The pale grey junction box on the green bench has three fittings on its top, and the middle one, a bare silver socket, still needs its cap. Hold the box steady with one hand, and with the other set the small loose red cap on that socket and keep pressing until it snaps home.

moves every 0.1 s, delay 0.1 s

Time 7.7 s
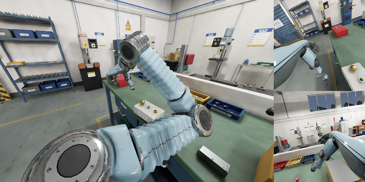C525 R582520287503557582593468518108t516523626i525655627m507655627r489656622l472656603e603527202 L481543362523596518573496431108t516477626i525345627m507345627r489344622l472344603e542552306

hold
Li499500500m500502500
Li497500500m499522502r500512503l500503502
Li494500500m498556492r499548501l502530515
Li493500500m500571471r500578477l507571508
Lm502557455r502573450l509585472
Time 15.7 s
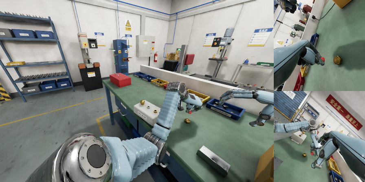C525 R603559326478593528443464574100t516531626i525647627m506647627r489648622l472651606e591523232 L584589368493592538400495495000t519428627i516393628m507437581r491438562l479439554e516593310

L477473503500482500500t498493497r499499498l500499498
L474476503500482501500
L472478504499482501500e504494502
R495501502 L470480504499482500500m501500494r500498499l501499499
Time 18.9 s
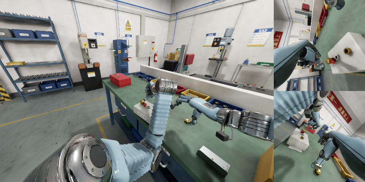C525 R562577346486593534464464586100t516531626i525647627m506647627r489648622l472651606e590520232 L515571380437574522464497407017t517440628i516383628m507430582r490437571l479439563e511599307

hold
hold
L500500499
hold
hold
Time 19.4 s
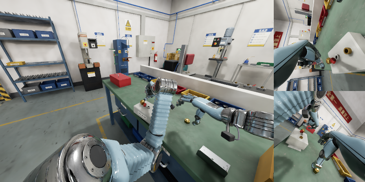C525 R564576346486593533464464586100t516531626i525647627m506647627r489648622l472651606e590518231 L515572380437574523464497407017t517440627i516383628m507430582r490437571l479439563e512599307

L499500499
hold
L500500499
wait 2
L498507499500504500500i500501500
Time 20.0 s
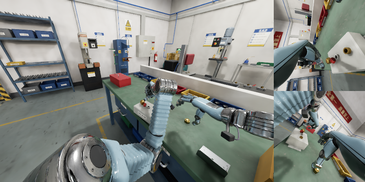C525 R564576346486593533464464586100t516531626i525647627m506647627r489648622l472651606e590518231 L515572380437574523464497407017t517440627i516383628m507430582r490437571l479439563e511600307

L497515499500509500500t499498500i500503500m501501497r500500498l501500498
L496520499500510500500t499496500i500502500m500501500r500500501l501500500
L496523500500509500500t499497500i500502500m500501498r500500499l501500499
L498521500t499497499i500500499m500501500r500500501l501500501
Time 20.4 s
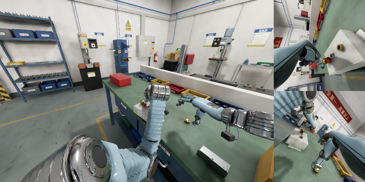C525 R564576345486593533464464586100t516531626i525647627m506647627r489648622l472651606e590518231 L514579380440574530453497412014t517438627i516385628m507430582r490437571l480440562e507605304

L499517499500502499500t499499500i500503500m501501498r500500499l501500499
L500513499t499498500i500499500m501501500r500500501l500500501
L500509500500500500500t499499500i500499500m500501500
L500505500
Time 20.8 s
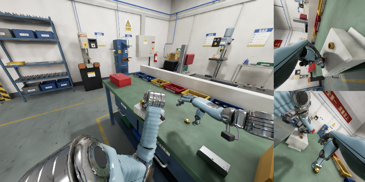C525 R564576346486593533464464586100t516531626i525647627m506647627r489648622l472651606e590518231 L514586380441575532450497414012t517437627i516386628m507430582r491437571l479440563e502610298

hold
hold
hold
Lt499493501i500511500
Lt499489499
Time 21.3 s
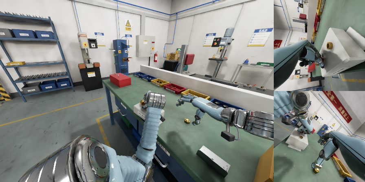C525 R564576346486593533464464586100t516531626i525647627m506647627r489648622l472651606e590518231 L514587380441574532450497414012t517437627i516386627m506430582r491437572l479440563e502610297

Li500505500
Lt499495500
Lt499496500i501505499m501501498r500500498l501500498
Lt499495499i502511498m501501496r500501496l501500496
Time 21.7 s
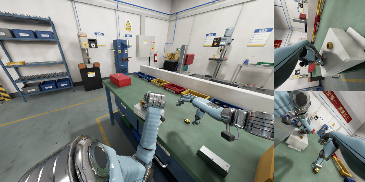C525 R564576346486593533464464586100t516531626i525647627m506647627r489648622l472651606e590518231 L514587380441574532450497414001t517429628i516390628m506431582r491437572l479440563e502610297

Lt499494498i502514497m501501496
Lt499493498i502512497r500500496l501500496
L500494499m501501496r500500496l501500496
L499483499r500500496
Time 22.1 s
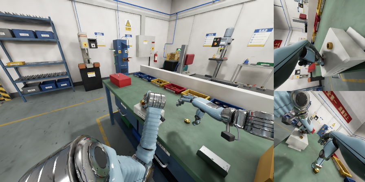C525 R564576346486593533464464586100t516531626i525647627m506647627r489648622l472651606e590518231 L514587380441574532450497414000t518429628i517393627m507433581r491438567l480440558e502610297

L503475502i501510498m501501496r499500496l501500497
L511472506m501501496r499500496l500500497
L516477508498500497500
L516488510493502492500t498492498m501501496r500499497l500499497
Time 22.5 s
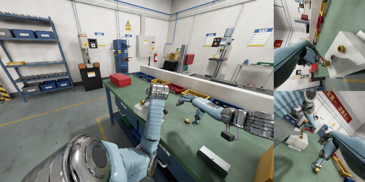C525 R564576346486593533464464586100t516531626i525647627m506647627r489648622l472651606e590518231 L517576382442575532450497414000t518430628i516393627m507435581r491438562l479439554e507604304

L516495511490504489500
L516498510488505487500
L516499510488505486500m501501495r499498498l500499499
L515499511489505487500
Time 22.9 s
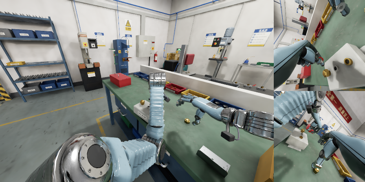C525 R564576346486593533464464586100t516531626i525647627m506647627r489648622l472651606e590518231 L525575386457588521444492418000t518430628i516393627m507436581r491437559l479438552e515594310

L515500510489505487500
L515500510488504486500
L515499511488504487500
L515499511489504487500
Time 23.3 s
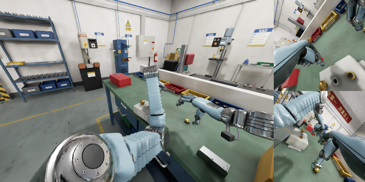C525 R564576346486593533464464586100t516531626i525647627m506647627r489648622l472651606e590518231 L533575390477597505436489424000t518430628i516393627m507436581r490436558l478437551e520585316

L515500511489504487500
L515502511489504487500
L514503511489504486500
L514506511489504486500
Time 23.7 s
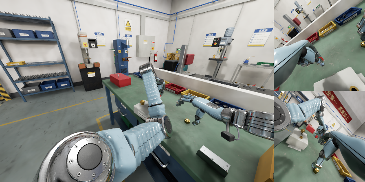C525 R564576346486593533464464586100t516531626i525647627m506647627r489648622l472651606e590518231 L541576394496599488429489430000t518430628i516393627m507436581r490436558l478437551e522575321

L512509511489504487500
L510513510489504487500
L508516508489504487500
L505519506489504487500
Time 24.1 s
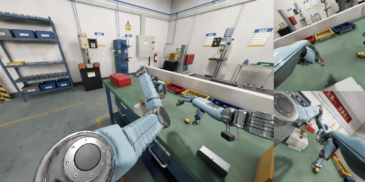C525 R564576346486593533464464586100t516531626i525647627m506647627r489648622l472651606e590518231 L547581398514594469422491438000t518430628i516393627m507436581r490436558l478437551e519569326

L502521505488504487500
L500522504488503487500
L499525503491502490500
L498529501496501495500e490508502
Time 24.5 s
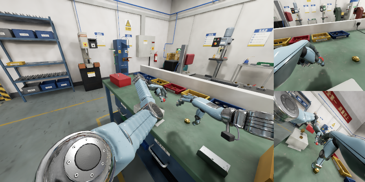C525 R564576345486593533464464586100t516531626i525647627m506647627r489648622l472651606e590518231 L550589399529582451417496444000t518430628i516393627m507436581r490436558l478437551e513568331

L498527500499500498500e495509499
L500519499
L500513499
L499508500
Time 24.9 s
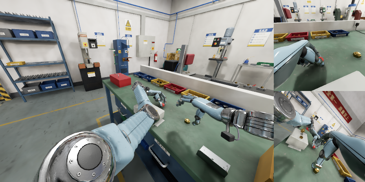C525 R564577346486593533464464586100t516531626i525647627m506647627r489648622l472651606e590518231 L549600399531580449416498445000t518430628i516393627m507436581r490436558l478437551e509571332

L499504500
hold
hold
L500500500
hold
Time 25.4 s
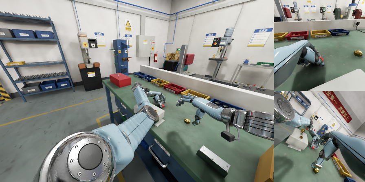C525 R564576346486593533464464586100t516531626i525647627m506647627r489648622l472651606e590518231 L549601399531580449417498445000t518430628i516393627m507436581r490436558l478437551e509572331

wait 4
Lt497491498
hold
hold
Lt499495499i501505500m500501498
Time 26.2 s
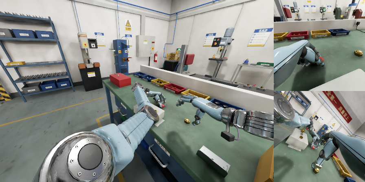C525 R564576346486593533464464586100t516531626i525647627m506647627r489648622l472651606e590518231 L549601399531580449417497445000t517430629i516394627m507435581r490436558l478437551e509572331

Lt501500500i500500501m500501500
Lt501500498i500498500
Lt500502498i500496499
Lt499503498i500494499m500499500r500500502l500500502
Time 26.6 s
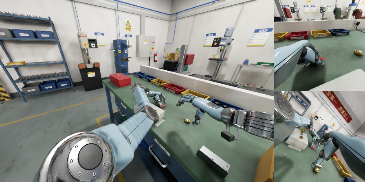C525 R564576346486593533464464586100t516531626i525647627m506647627r489648622l472651606e590518231 L549601399531580449417497445001t519431629i516392628m506436582r490436558l478437551e509572331

Lt497507499i500494500m501497500r501503505l501502507
Lt498504498i500497500r500501508l501501504
Lt498500498m501498500r500500505l502502505
Li500501500m500498500r500500503l502501504
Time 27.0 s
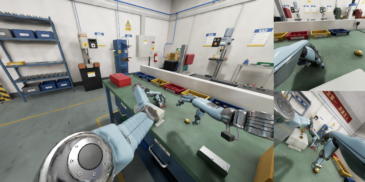C525 R564576346486593533464464586100t516531626i525647627m506647627r489648622l472651606e590518231 L549601399531580449417497445012t517438627i516385627m507433581r491438563l478439556e509572331

Lr500500503l502501504
L500496499502501501500t499503500i500497500l501500502
L500491499506502503500r500500503l501500502
L501489498510502506500r500500503l500499502
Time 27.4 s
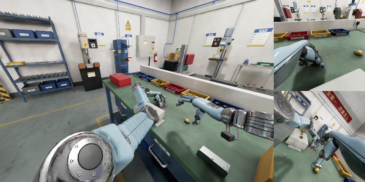C525 R564577346486593533464464586100t516531626i525647627m506647627r489648622l472651606e590518231 L549601399531581450416498445011t517436627i516385627m507431581r491438568l480440561e509572331

L502489497513503508500
L502490497514504508500r499499502
L502491497514505508500
L502492497515505508500l501500500
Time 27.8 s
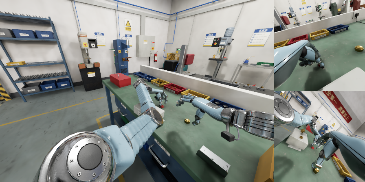C525 R564577346486593533464464586100t516531626i525647627m506647627r489648622l472651606e590518231 L549596399518593467414499449014t517438627i516383627m507431581r491437571l479439563e514574327

L502492496515504508500
L502492496515504509500
L502492496515504509500e509507490
L502493496515504508500e508507489
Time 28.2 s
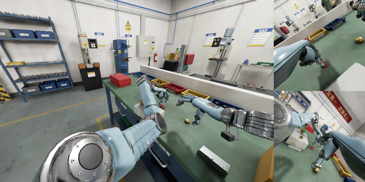C525 R564577346486593533464464586100t516531626i525647627m506647627r489648622l472651606e590518231 L549594399505599487411499454014t517438627i516383627m507431581r490437571l479439563e517577324

L502492495515504508500
L502493495514504508500
L502494495514504509500
L502493496515504509500
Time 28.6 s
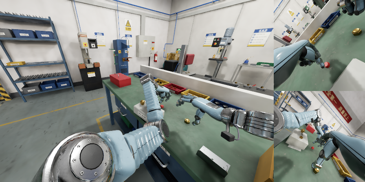C525 R564577346486593533464464586100t516531626i525647627m506647627r489648622l472651606e590518231 L550591398492599510409497459014t517438627i516383627m507431581r490437571l479439563e520581319

L502494495515505508500
L502495496511504506500
L501498498505502503500
R500499500
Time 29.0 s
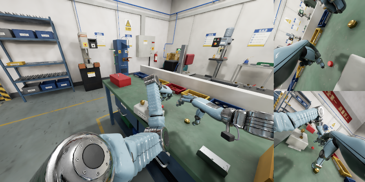C525 R564577346486593533464464586100t516531626i525647627m506647627r489648622l472651606e590518231 L550588397482593532407494464014t517438627i516383627m507431581r490437571l479439563e519586315

hold
hold
L498506501t499500500i500502501
L497513502500499500500
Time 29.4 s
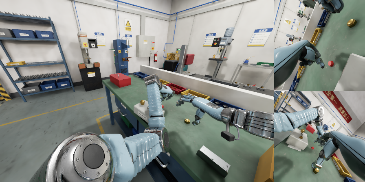C525 R564576346486593533464464586100t516531626i525647627m506647627r489648622l472651606e590518231 L550588397482593533407494464014t517438627i516383627m507431581r490437571l479439563e519587315

L497520503e498509494
L498522502
L499520501
L499515500
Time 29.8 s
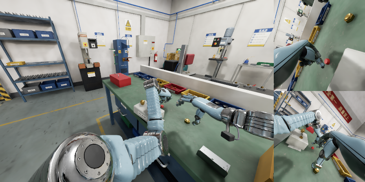C525 R564576346486593533464464586100t516531626i525647627m506647627r489648622l472651606e590518231 L549595399481593533407494463013t517438627i516385628m507431581r490437571l479439563e518590313

L500511499
L500508499m499500500
hold
hold
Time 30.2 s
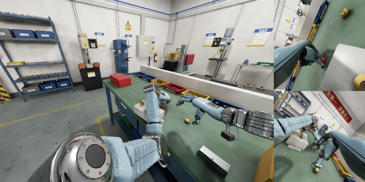C525 R564576346486593533464464586100t516531626i525647627m506647627r489648622l472651606e590518231 L549601399481593533407494463013t517438627i516385628m506431581r490437571l479439563e516593311

L500499500
hold
Lt499494499i500506499m501500500
Lt499490501i500512500
Lt500493502i501502500
Lt500497499i501504500m501501497r500500497l501500497
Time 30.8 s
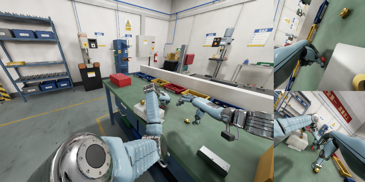C525 R564576346486593533464464586100t516531626i525647627m506647627r489648622l472651606e590518231 L549601399481593533407494463005t517433627i516390627m506431581r490437571l479439563e516593311

Lt498501499m501499499r501500500l501500500
Lt498498499i500507499m501500498r500500499l501500499
Lt499494499i501506499m500501496r500500496l501500497
Li501506499
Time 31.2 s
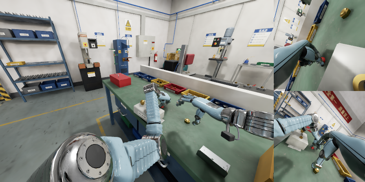C525 R564576346486593533464464586100t516531626i525647627m506647627r489648622l472651606e590518231 L549601399481593533407494463001t518430628i517393627m507431581r491437571l480439562e516593311

L499499499i501507499m501501496r500500496l501500496
L498492498m501501496r499500496l501500497
L496484496500499500500m501501496r499500496l501500497
L493474494500494500500t498496499m501501496r499500496l500500497
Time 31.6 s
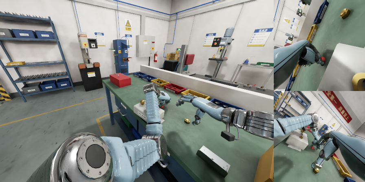C525 R564576346486593533464464586100t516531626i525647627m506647627r489648622l472651606e590518231 L549600398481593533407494463000t518428628i517393627m506434580r491438565l480439557e516593311

L490468492500488500500e512490498
L489465491499484500500m501501496r500500497l500500497e515489497
L489465490499483500500e514489498
L486467489500482500500r500499498l500499497e512489498
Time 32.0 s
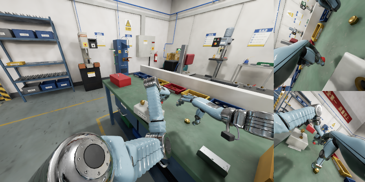C525 R564576346486593533464464586100t516531626i525647627m506647627r489648622l472651606e590518232 L544587395477593529414495449000t518429628i517393627m506435580r491438561l479439554e521589311

L483469487500482500500e511490497
L479473484500482501500r499498499
R499500500 L477479482499482501500
R493502504500497500500 L474487480499482501500
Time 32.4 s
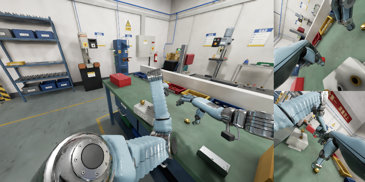C525 R564576346486593533464464586100t516531626i525647627m506647627r489648622l472651606e590518231 L537574389470593522431495428000t518429628i517393627m506436580r491437559l478438551e525585309

R486504508500494500500 L471495479500482501500r500498499
R478508514500491500500 L471505480500484500500
R473512517500489500500 L475512481499488500500
R472515517500489500500 L483516487499493501500
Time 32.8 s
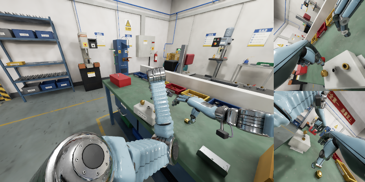C525 R558578349483593532457464583100t516531626i525647627m506647627r489648622l472651606e586520238 L524571380466593514452496412000t518429628i517393627m506436580r490435558l478438551e525589306

R475517515500490500500 L491516493
R482514511501492500500 L496509497
R488510508501496500500 L499503499
R494504504500499500500
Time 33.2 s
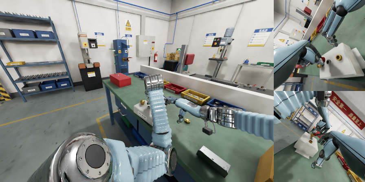C525 R548585356478593529444464575100t516531626i525647627m506647627r489648622l472651606e577527249 L519577376464593512457495410000t518429628i517393627m506436580r490435558l478438551e523594301

hold
hold
hold
R501508499 Lt498493498i501508498l501500500
